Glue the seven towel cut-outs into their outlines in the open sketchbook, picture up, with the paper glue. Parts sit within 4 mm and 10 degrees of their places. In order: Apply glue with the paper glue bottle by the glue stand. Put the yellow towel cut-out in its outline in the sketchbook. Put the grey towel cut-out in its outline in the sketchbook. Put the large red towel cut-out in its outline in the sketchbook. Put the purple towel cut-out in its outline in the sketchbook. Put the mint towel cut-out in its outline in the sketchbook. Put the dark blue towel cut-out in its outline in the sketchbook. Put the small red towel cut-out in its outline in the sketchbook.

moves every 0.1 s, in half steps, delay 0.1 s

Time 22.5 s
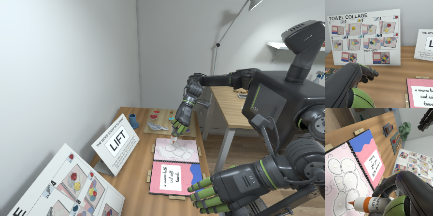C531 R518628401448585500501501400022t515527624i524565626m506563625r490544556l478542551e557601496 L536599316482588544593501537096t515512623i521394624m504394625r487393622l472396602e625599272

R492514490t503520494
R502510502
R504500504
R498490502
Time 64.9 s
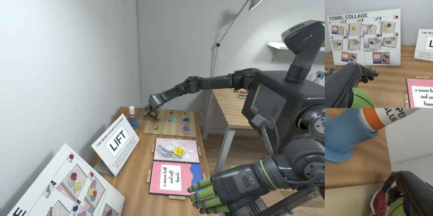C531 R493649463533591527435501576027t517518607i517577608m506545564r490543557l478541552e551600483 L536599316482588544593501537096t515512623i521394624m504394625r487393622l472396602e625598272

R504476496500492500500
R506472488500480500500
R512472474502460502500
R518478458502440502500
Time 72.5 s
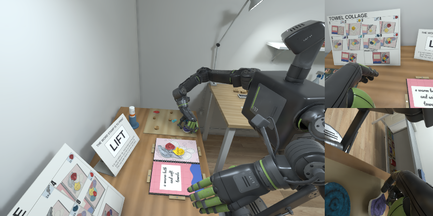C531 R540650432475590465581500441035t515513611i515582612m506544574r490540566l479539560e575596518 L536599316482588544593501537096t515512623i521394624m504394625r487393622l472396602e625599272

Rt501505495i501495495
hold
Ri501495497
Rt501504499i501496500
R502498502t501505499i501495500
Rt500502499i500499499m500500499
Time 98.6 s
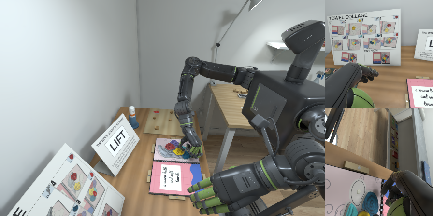C531 R536647384467590472579510440025t516519606i516575608m507543574r490541564l478540558e546569477 L536599316482588544593501537096t515512623i521394624m504394625r487393622l472396602e625599272

R492474524498504500500
R483474548498508498500r500499501l500499501e516486542
R473482576498512498500r500499501e523490560
R463488596498516498500
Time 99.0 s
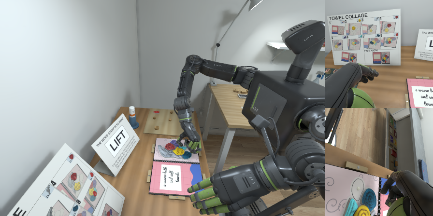C531 R533643389467590472577509437026t516518607i516575608m507543574r490541565l479539559e548567482 L536599316482588544593501537096t515512623i521394624m504394625r487393622l472396602e625599272

R459492604498520496500
R459496610498520496500e543510576
R457496614498520498500
R455496614498520498500
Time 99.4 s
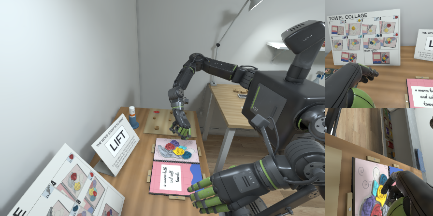C531 R523641415465590476567506426026t516518607i516575608m507543574r490540566l478539560e559570504 L536599316482588544593501537096t515512623i521394624m504394625r487393622l472396602e625599272

R457498612498520498500e543516554
R457498610498520498500e540510544
R455500612498520498500e536510536
R455502614498520498500e532514530
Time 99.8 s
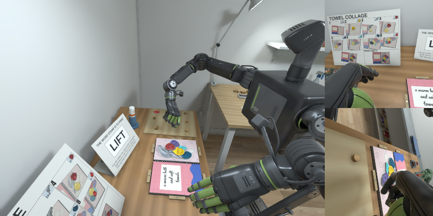C531 R512641439463591479555503416026t516518607i516575608m507543574r490540566l478539560e568573515 L536599316482588544593501537096t515512623i521394624m504394625r487393622l472396602e625598272

R457504610498520498500e528512524
R459504606498520500500e522510518
R459508604498520500500e514514512
R461512598498518498500e506514504
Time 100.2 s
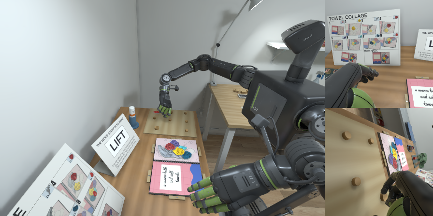C531 R504642460462591482543501410026t516518607i516575608m507543574r490540566l478539560e573575519 L536599316482588544593501537096t515512623i521394624m504394625r487393622l472396602e625599272

R467516586498516498500e498512498
R475518562500512500500
R488514532
R498506512
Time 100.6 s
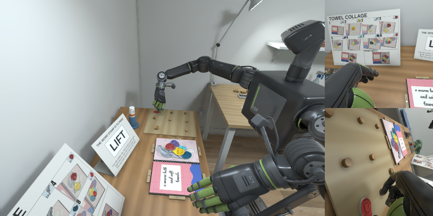C531 R495646480461591485532499405026t516518607i516575608m507543574r490540566l478539560e573578519 L536599316482588544593501537096t515512623i521394624m504394625r487393622l472396602e625599272

R502500502
hold
hold
hold
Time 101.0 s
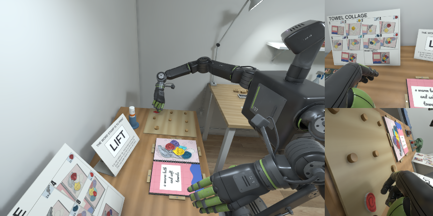C531 R495647480460591486532499405026t516518607i516575608m507543574r490540566l478539560e573579519 L536599316482588544593501537096t515512623i521394624m504394625r487393622l472396602e625599272

hold
hold
R502498498
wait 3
R502508496
R500518492
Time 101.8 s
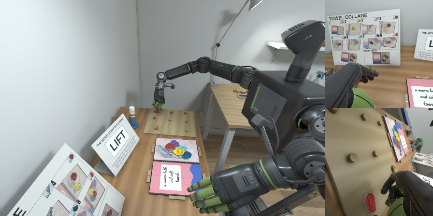C531 R495647480460591486532499405026t516518607i516575608m507543574r490540566l478539560e573579519 L536599316482588544593501537096t515512623i521394624m504394625r487393622l472396602e625599272

R500520494
R502516498e498516498
R502510500e502516500
R502504502
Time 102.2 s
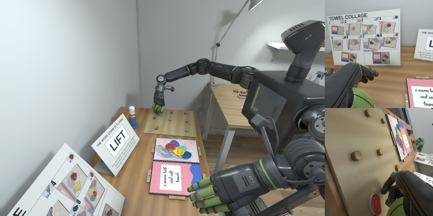C531 R495652479461591486532499405026t516518607i516575608m507543574r490540566l478539560e572582518 L536599316482588544593500537096t515512623i521394624m504394625r487393622l472396602e625599272

R502500500
hold
hold
Ri500501500
Rt501506499i501495500
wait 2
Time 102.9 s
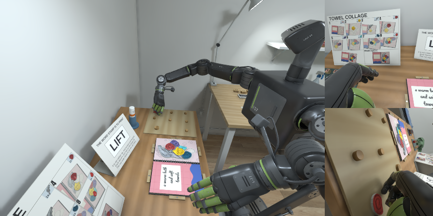C531 R495652479460591486532499405025t516518607i516575607m507543574r490540566l478539560e572582518 L536599316482588544593501537096t515512623i521394624m504394625r487393622l472396602e625598272

Rt500502500i500495500
Ri500495500
hold
Rt500503500i500496500
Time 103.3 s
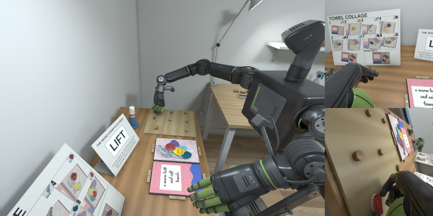C531 R495652479460591486532499405016t517524606i517567607m507543574r490540566l478539560e572582518 L536599316482588544593501537096t515512623i521394624m504394625r487393622l472396602e625599272

Rt500504500i500496501
Rt500501500i500500501
Rt500501499i500498499r500500499l501501499
Rt501503498i501497498m500500497r500500497l501500497
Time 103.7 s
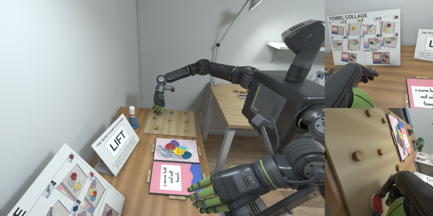C531 R495652479460591486532499405014t517525607i517566608m507543574r490540566l478539560e572582518 L536599316482588544593501537096t515512623i521394624m504394625r487393622l472396602e625599272

R500500500498500500500
Rt501504499i501496499m500500497r500500497l501500497
Rm500500497r500500497l501500497
Rm500500497
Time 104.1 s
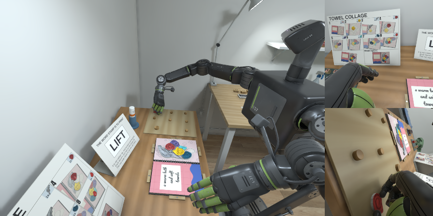C531 R495652479460591485532498405014t517526606i518566607m507543571r490540563l479539557e572582518 L536599316482588544593501537096t515512623i521394624m504394625r487393622l472396602e625599272

Ri500494498m500500497r500500497l500500498
R502494500t501504498m500500497r500501497l500500498
R504486496m500500497l500501498
R508472486m500500497r500501498l500501498
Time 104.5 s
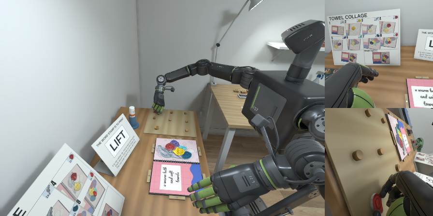C531 R495651479461591485532498405013t517526607i517566607m507544567r490540559l479539554e572582518 L536599316482588544593501537096t515512623i521394624m504394625r487393622l472396602e625599272

R516462470t500501499i501496499m500501498
R533460440500502500500i500497499m500501500r500501500l500501500
R547464413m500500502e520474514 Le498500500
R555470397500502500500r500501502l500500501e516472510
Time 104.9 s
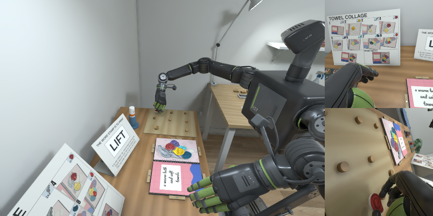C531 R500644469460591486531499405013t518526606i517566608m507544565r490541558l479540553e576578521 L536599316482588544593501537096t515512623i521394624m504394625r487393622l472396602e625598272

R557478391500504500500m500500502l500500501
R557484389
R559490387e484480488
R563494383498502500500r500499500l501500501e468472474
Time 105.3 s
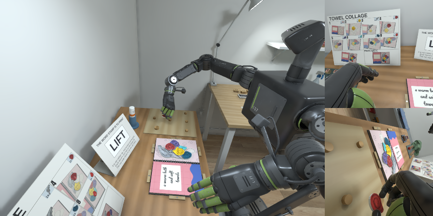C531 R511640448460591487529499404013t518526606i517566608m507544567r490542560l478540554e576575521 L536599316482588544593501537096t515512623i521394624m504394625r487393622l472396602e625598272

R563496379t499501500e454464457
R563500383500502500500e445464443
R561506387500504500500i501496498e443472437
R557510393t500502498m500500499r499501499l500500499e443488433
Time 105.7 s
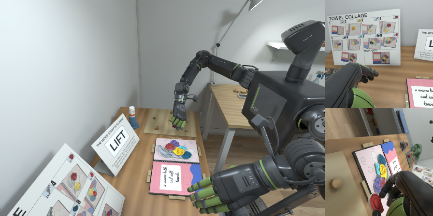C531 R525640423460591488528500404013t517526607i517565608m507544567r490541560l479540554e567567512 L536600316482588544593500537096t515512623i521394624m504394625r487393622l472396602e625599272

R555516399t500503498i501495498m500500498r499501498l500501498e445518431
R549520411498502500500t500504498m500500497e453540439
R541526426t500503498r500501498l500501498e461548444
R527522454498502500500t500504498i501494498m500501498r500501498
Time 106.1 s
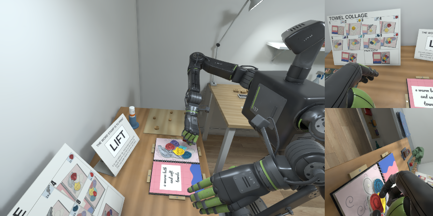C531 R536644400460591489527500404013t517527607i518566608m507544565r490542558l478541553e555569497 L536600316482588544593501537096t515512623i521394624m504394625r487393622l472396602e625598272

R512516480t500502498i501496498
R504510496t500501499
Ri500497498m500499502r500499501l500499501
Rt499500499m500499503r500499502l501499502
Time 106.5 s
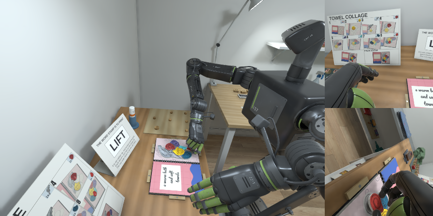C531 R540648393460591488526499403014t517527607i518566608m507545564r490543557l478542552e551576492 L536599316482588544593501537096t515512623i521394624m504394625r487393622l472396602e625598272

Ri500497499r500499503
Rm500500502
hold
R502498504
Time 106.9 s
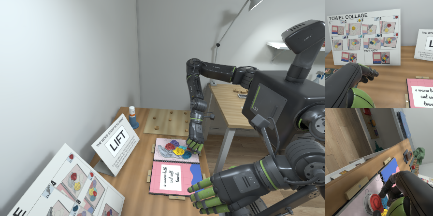C531 R540648393460591488526499403014t517526606i517565607m507544567r490542559l479541554e551576492 L536599316482588544593501537096t515512623i521394624m504394625r487393622l472396602e625598272

R502498506
hold
hold
hold
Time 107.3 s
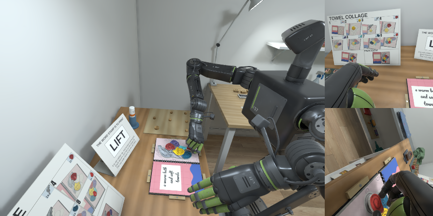C531 R540648394460591488526499403014t517526606i517565607m507544567r490542559l479541554e551576493 L536599316482588544593501537096t515512623i521394624m504394625r487393622l472396602e625598272

R500504502498512482500
R498510502496520468500
R498510502498514476500
R502508502
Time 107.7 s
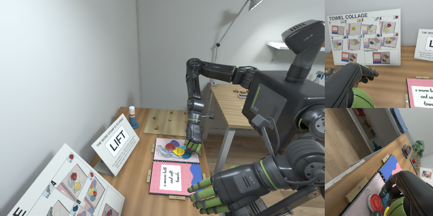C531 R540650394474596490516494401014t517526606i517565607m507544567r490542559l479541554e551575491 L536599316482588544593501537096t515512623i521394624m504394625r487393622l472396602e625598272

hold
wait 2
Ri500499500
Rt501500500i500499500
Rt500498500i500502500
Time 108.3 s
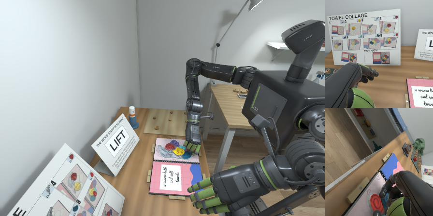C531 R540650394474596491516495401014t517526606i517565608m507544567r490542559l479541554e551575491 L536599316482588544593501537096t515512623i521394624m504394625r487393622l472396602e625598272

Rt499495502i499505500
Rt499491501i499512500m500500502r500500502l500499501
Rt499492500m500499504l500498503
Rt499495499m500499505r500501503
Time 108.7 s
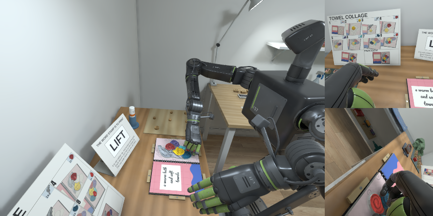C531 R540650394474596491516495401024t516519608i517573608m507544568r490541560l479540554e551575491 L536599316482588544593501537096t515512623i521394624m504394625r487393622l472396602e625598272

R500498502t500498499i499504500m500500505r500500502l501499503
Ri499501500r500500502
Rr500500502l500500502
R502496502r500500502
R502494502
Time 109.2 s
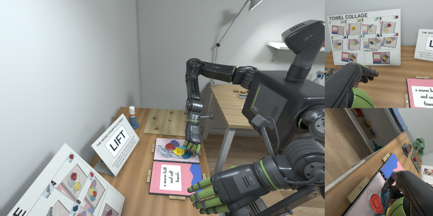C531 R540650394474596491516495401029t516516607i516578608m507544574r490542564l479539558e551575491 L536599316482588544593501537096t515512623i521394624m504394625r487393622l472396602e625598272

R502490502r500499501l500500501
R502486502r500499501
R502476510500504498500
R504466526500512492500r500499501
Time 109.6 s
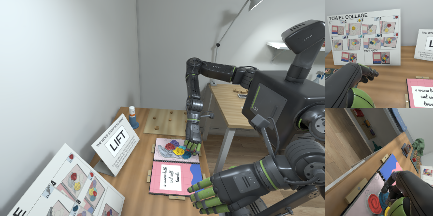C531 R540648394474596491515495401029t516516607i516578608m507544574r490541565l478539559e551573492 L536599316482588544593501537096t515512623i521394624m504394625r487393622l472396602e625598272

R505462552500522486500
R507462580502534478500
R509462598502542472500e561478581
R509464606500544470500e575484585
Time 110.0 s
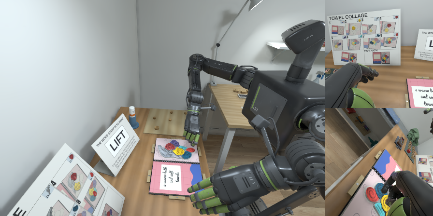C531 R541641405483598495499495400029t516516607i516578608m507544574r490540566l478539559e558570502 L536599316482588544593501537096t515512623i521394624m504394625r487393622l472396602e625598272

R511466608496544470500e589496587
R511464612494546470500
R511464610492546470500
R511468606490542472500
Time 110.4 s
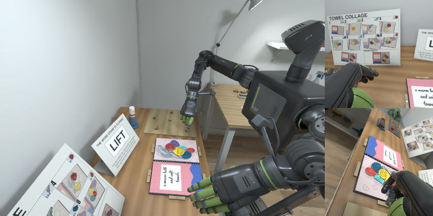C531 R544633431506600494460497408029t516516607i516578608m507544574r490540566l478539559e583570526 L536599316482588544593501537096t515512623i521394624m504394625r487393622l472396602e625598272

R507474590492536476500
R505482562494526484500
R504488534496514490500
R502494514
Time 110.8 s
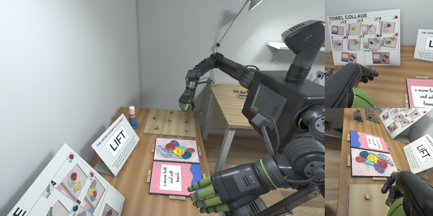C531 R546628447518597485440499420029t516516607i516578608m507544574r490540566l478539559e597574532 L536599316482588544593501537096t515512623i521394624m504394625r487393622l472396602e625598272

hold
hold
hold
hold
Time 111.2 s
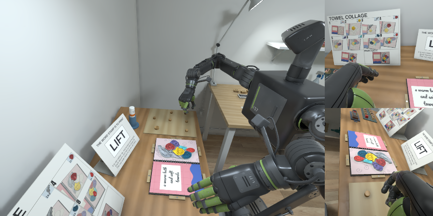C531 R546627448520597484439500421029t516516607i516578608m507544574r490540566l478539559e599575533 L536599316482588544593501537096t515512623i521394624m504394625r487393622l472396602e625598272

hold
R500500498
hold
hold
hold
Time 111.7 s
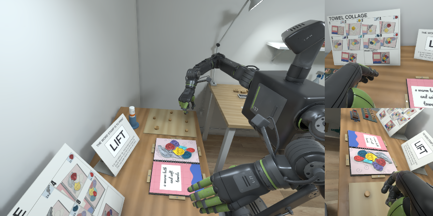C531 R546628448520597484439500421029t516516607i516578608m507544574r490540566l478539559e598575532 L536599316482588544593501537096t515512623i521394624m504394625r487393622l472396602e625598272

hold
hold
hold
hold
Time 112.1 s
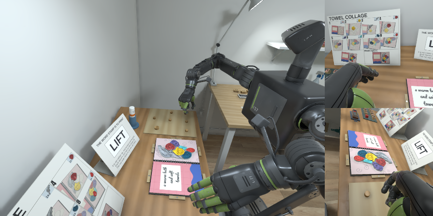C531 R546628448520597484439500421029t516516607i516578608m507544574r490540566l478539559e598575532 L536599316482588544593501537096t515512623i521394624m504394625r487393622l472396602e625598272

hold
hold
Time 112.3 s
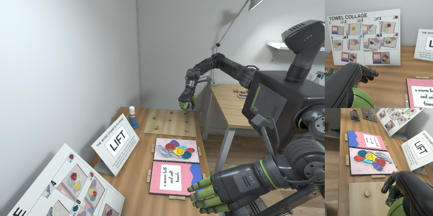C531 R546628448520597484439500421029t516516607i516578608m507544574r490540566l478539559e598575532 L536599316482588544593501537096t515512623i521394624m504394625r487393622l472396602e625598272

hold
hold
hold
hold
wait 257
done
